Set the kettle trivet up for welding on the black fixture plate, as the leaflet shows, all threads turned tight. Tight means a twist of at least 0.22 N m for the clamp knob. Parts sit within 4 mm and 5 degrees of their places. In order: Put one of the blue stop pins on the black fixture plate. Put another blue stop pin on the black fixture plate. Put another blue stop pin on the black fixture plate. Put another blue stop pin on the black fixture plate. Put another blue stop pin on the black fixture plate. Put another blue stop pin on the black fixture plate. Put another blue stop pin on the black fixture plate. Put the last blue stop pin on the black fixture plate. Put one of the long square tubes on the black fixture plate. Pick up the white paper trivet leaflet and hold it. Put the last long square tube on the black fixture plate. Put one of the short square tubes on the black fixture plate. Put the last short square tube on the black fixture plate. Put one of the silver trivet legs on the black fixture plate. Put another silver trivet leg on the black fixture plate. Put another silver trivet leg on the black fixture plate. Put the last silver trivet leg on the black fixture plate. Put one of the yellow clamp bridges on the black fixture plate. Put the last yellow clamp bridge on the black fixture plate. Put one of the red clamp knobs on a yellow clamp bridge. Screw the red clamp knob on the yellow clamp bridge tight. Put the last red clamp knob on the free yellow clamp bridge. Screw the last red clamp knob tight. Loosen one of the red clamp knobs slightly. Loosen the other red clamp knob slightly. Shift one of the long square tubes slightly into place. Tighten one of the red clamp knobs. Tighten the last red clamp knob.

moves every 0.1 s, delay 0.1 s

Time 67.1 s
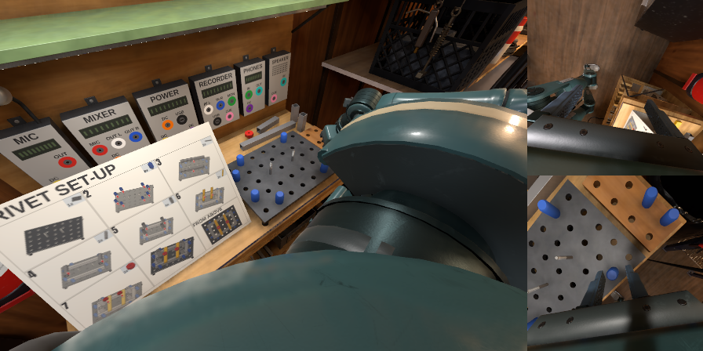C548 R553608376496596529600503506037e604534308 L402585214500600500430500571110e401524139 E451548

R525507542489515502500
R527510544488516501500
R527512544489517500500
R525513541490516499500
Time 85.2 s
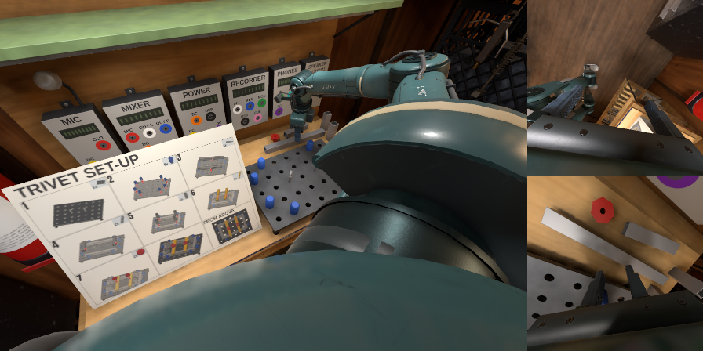C548 R531620412511599513518485597037e566541348 L402586214500600500430500571110e401524139 E451548

R497506508493467492500
R496506508493471494500e480501508
R497505507494476495500e482501507
R498504506496482496500
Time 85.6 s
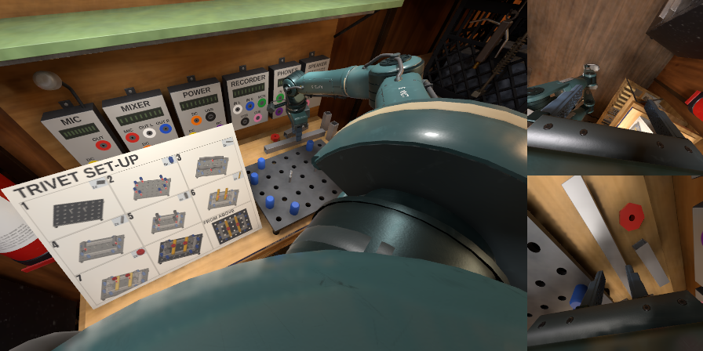C548 R530623416516598509469496595037e558542351 L402586214500600500430500571110e401524139 E451548

R499503503498490498500
hold
R500500500500500500500
hold
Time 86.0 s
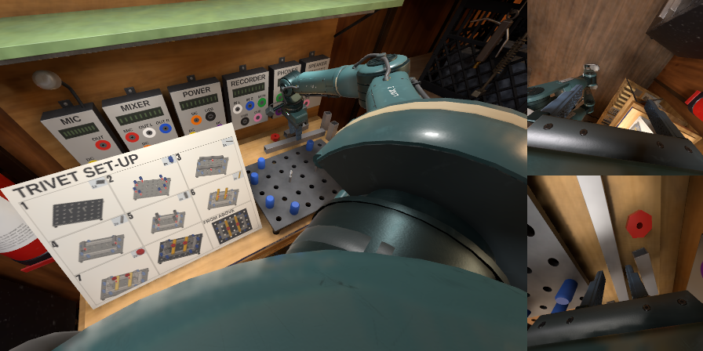C548 R529623417518598509457500590037e556542352 L402586214500600500430500571110e401524139 E451548

hold
R501506501
R502512501
R502515501
R503515502
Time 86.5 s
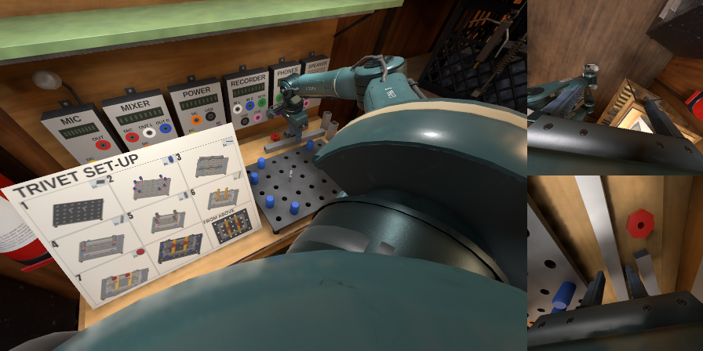C548 R530627417518598508458500591037e554544352 L402586214500600500430500571110e401524139 E451548

R502511501
R501506501
hold
R500500500
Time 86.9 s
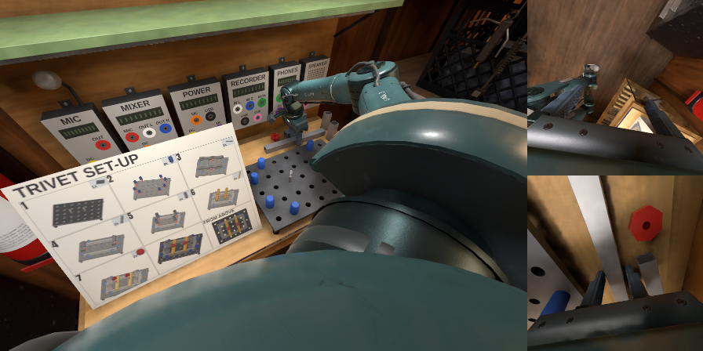C548 R530631417518598508458500591037e553546352 L402586214500600500430500571110e401524139 E451548

R500500500500500500463
R500500500
hold
hold
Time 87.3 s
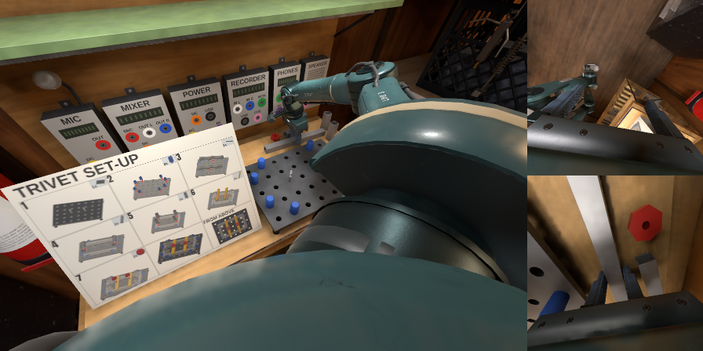C548 R530631418517598508458500591025e553546352 L402586214500600500430500571110e401524139 E451548

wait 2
R500498500
R500492500
R499484498
R495474491
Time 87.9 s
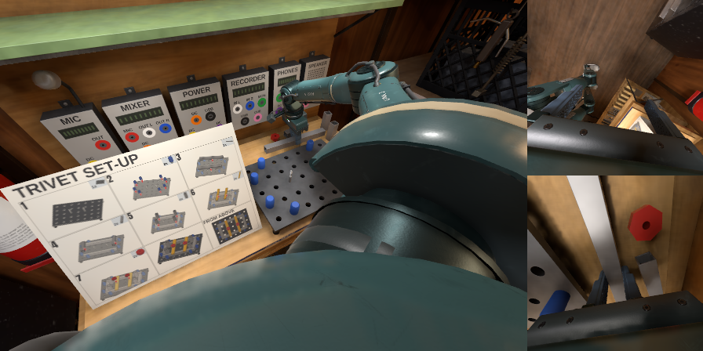C548 R530629417518598508457500590025e555544352 L402586213500600500430500571110e401524138 E451548

R492468482500498499500
R489466474500497499500
R488468468499497500500
R488473463
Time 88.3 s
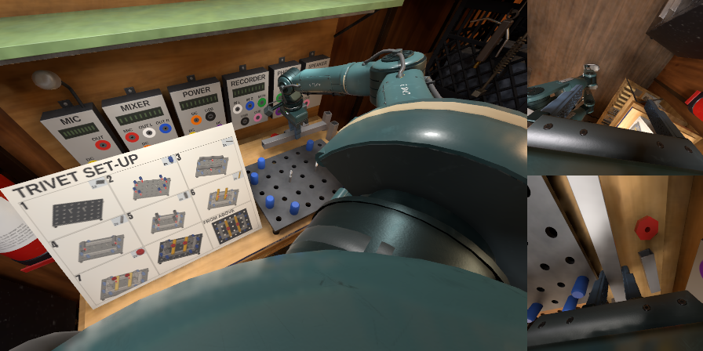C548 R527618410518598509455500589025e562540349 L402586213500600500430500571110e401524138 E451548

R488479460499498500500
R490489458
R493498459
R496505463500500501500
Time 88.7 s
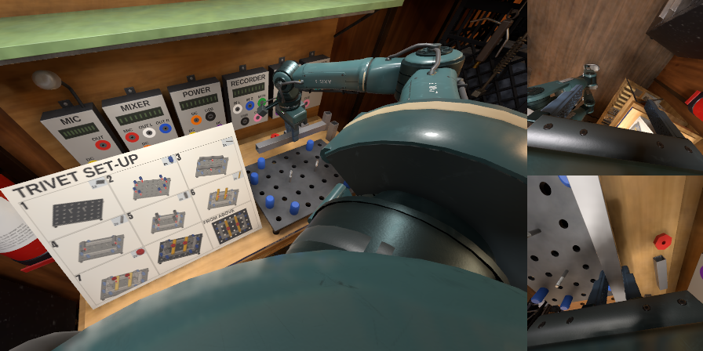C548 R522609391518598509453500588025e574537344 L402586213500600500430500571110e401524139 E451548

R497508470
R498505483500501500500
R499501495
hold
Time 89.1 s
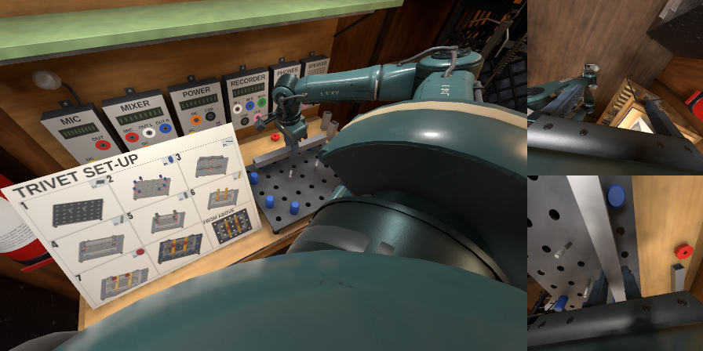C548 R521612381518598510453500588025e576537342 L402586213500600500430500571110e401524139 E451548

hold
hold
R500504499
R500510498
R500513499
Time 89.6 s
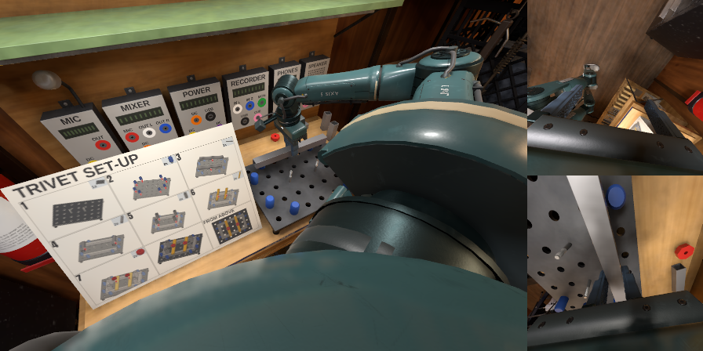C548 R521613381517598510453500588025e576538342 L402586213500600500430500571110e401524138 E451548

R500514500
R500515500
R500516500
R500511501
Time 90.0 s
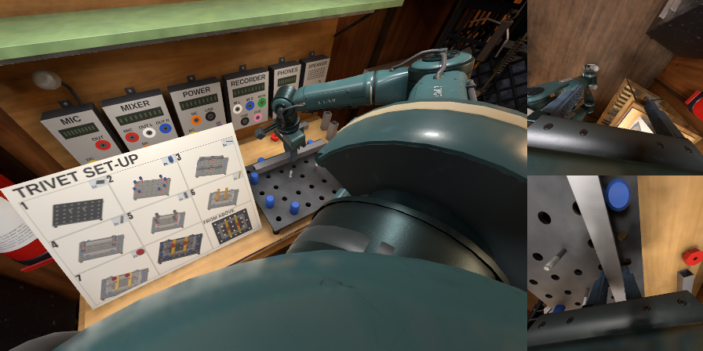C548 R521620381518598509453500588025e574538343 L402586213500600500430500571110e401524138 E451548

R499504500
hold
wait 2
R500499500
hold
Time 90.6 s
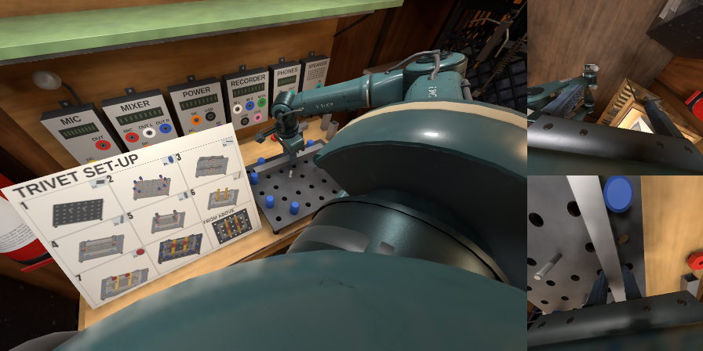C548 R521623381517598509453500588025e573539344 L402586213500600500430500571110e401524139 E451548

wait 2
R500500500500500500513 L499497505502493497460
L498494511504485494460
R500496500 L497492516505479492460
R498491499 L496490519505474489460
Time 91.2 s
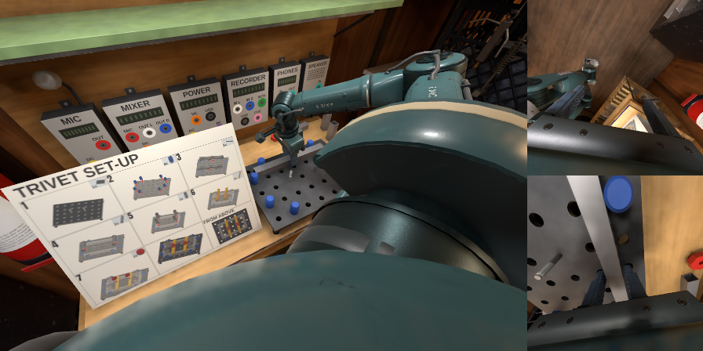C548 R521623381517598510453500588038e573539344 L401584216504600503422501563099e401522139 E451548

R493484493500498502500 L495487522505470486460
R488477486501497504500 L495485525504467484460
R486471475500496506500 L495484526503465481464
R486468464499495506500 L494484528501463479500
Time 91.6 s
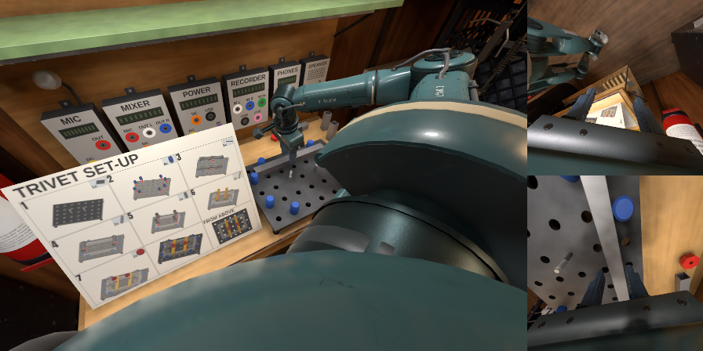C548 R518616378514598511451498587038e576538342 L399579225520597515404516523063e400514144 E451548

R487467455498495505500 L494483529499463477500
R487467451497495505500 L494482529497463474500
R486467449496496505500 L494481530495464472500
R486469448496497504500 L494481530494466471500
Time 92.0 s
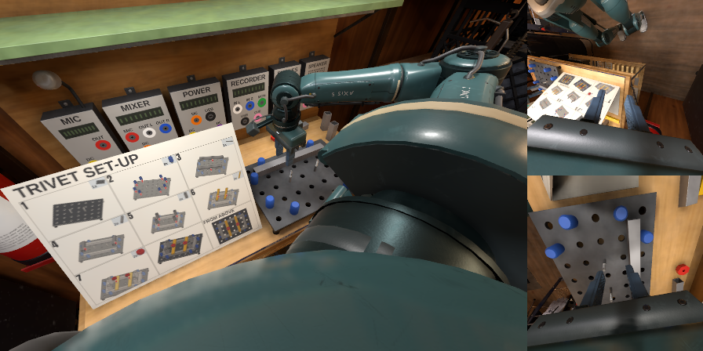C548 R512601359505599509445495583038e583536337 L397571238540586530418549469036e397506152 E451548

R486472450495498502500 L494482529492468470500
R487475455495499501500 L494482528490470470500
R489480463496500500500 L494483526489474470500
R492485471496500500500 L495483524489477471500
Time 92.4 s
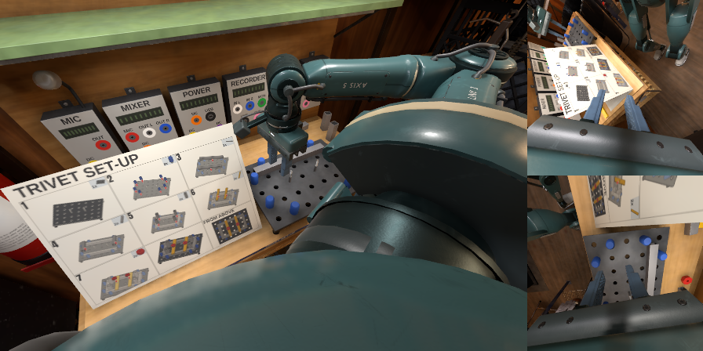C548 R506588338500600504442497581038e582535338 L394563251557569544471567432036e393502162 E451548

R495492483 L495484522490481473500
L495486520490484476500
L496489516491488480500
L498492512494491484500
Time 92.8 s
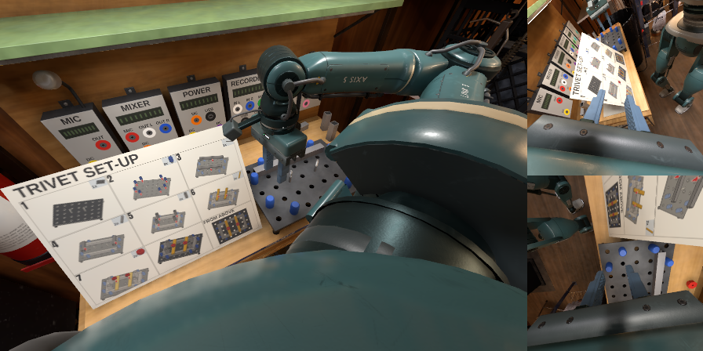C548 R504584330500600501442499582038e579535340 L391556261567552553520556420036e390501171 E451548

L498496506497495491500
hold
L500499500
R500500500
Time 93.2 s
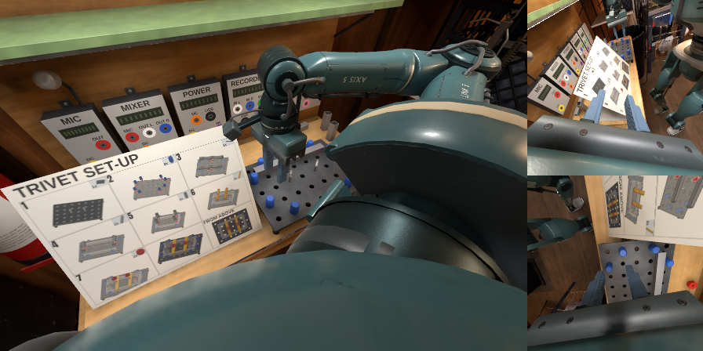C548 R504584330500600500442500582038e579535340 L391554264570545556535547419036e389502174 E451548

B500501499
B501505489
B504511472
B507518456
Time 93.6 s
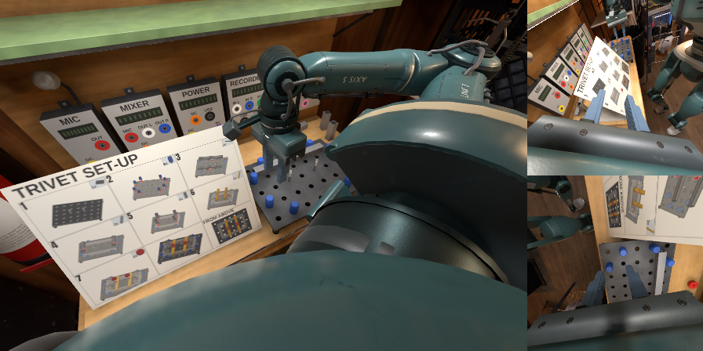C548 R504584330500600500442500582038e579535339 L391554264570545556535547419036e387502175 E451548

L499501500 B508522448
B507521450
B505516462
B502508480
